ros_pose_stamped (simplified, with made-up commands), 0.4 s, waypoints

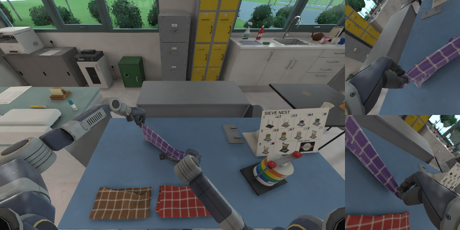R 397 -76 945, 0 0 -100, 93 -37 0, 0, tips 16 45 122, 22 59 126, 4 59 126, -13 51 122, -28 52 109. L 629 192 990, 0 0 -100, -71 71 0, 0, tips 17 -39 126, 22 -52 126, 7 -51 127, -13 -47 122, -28 -49 109. Base. Head 0 44. Camera 116 1 1561, 72 0 -70, 0 -100 0
right_pose: {position: {x: 0.3972, y: -0.0760, z: 0.9450}, orientation: {x: 0.828, y: 0.560, z: 0.000, w: 0.001}}
right_gripper: {position: 0.0000}
right_thumb: {thumb_x: 0.0162, thumb_y: 0.0447, thumb_z: 0.1220}
right_index: {index_x: 0.0217, index_y: 0.0588, index_z: 0.1264}
right_middle: {middle_x: 0.0043, middle_y: 0.0586, middle_z: 0.1261}
right_ring: {ring_x: -0.0129, ring_y: 0.0506, ring_z: 0.1217}
right_little: {little_x: -0.0279, little_y: 0.0524, little_z: 0.1094}
left_pose: {position: {x: 0.6286, y: 0.1916, z: 0.9897}, orientation: {x: -0.382, y: 0.924, z: 0.001, w: 0.001}}
left_gripper: {position: 0.0000}
left_thumb: {thumb_x: 0.0170, thumb_y: -0.0394, thumb_z: 0.1256}
left_index: {index_x: 0.0218, index_y: -0.0522, index_z: 0.1262}
left_middle: {middle_x: 0.0073, middle_y: -0.0514, middle_z: 0.1269}
left_ring: {ring_x: -0.0127, ring_y: -0.0470, ring_z: 0.1221}
left_little: {little_x: -0.0280, little_y: -0.0492, little_z: 0.1093}
base: {forward: 0.0000, left: 0.0000, turn_left: 0.000}
head: {pan: 0.001, tilt: 0.769}

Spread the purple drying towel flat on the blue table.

right_pose: {position: {x: 0.4091, y: -0.0730, z: 0.9570}, orientation: {x: 0.836, y: 0.548, z: 0.004, w: 0.016}}
right_thumb: {thumb_x: 0.0206, thumb_y: 0.0745, thumb_z: 0.1047}
right_index: {index_x: 0.0199, index_y: 0.0350, index_z: 0.1153}
right_middle: {middle_x: 0.0043, middle_y: 0.0466, middle_z: 0.1197}
right_ring: {ring_x: -0.0128, ring_y: 0.0505, ring_z: 0.1217}
right_little: {little_x: -0.0278, little_y: 0.0524, little_z: 0.1094}
left_pose: {position: {x: 0.6371, y: 0.1976, z: 0.9974}, orientation: {x: -0.391, y: 0.920, z: -0.016, w: 0.009}}
left_gripper: {position: 0.0002}
left_thumb: {thumb_x: 0.0203, thumb_y: -0.0819, thumb_z: 0.1017}
left_index: {index_x: 0.0185, index_y: -0.0287, index_z: 0.1143}
left_middle: {middle_x: 0.0046, middle_y: -0.0378, middle_z: 0.1199}
left_little: {little_x: -0.0279, little_y: -0.0492, little_z: 0.1093}
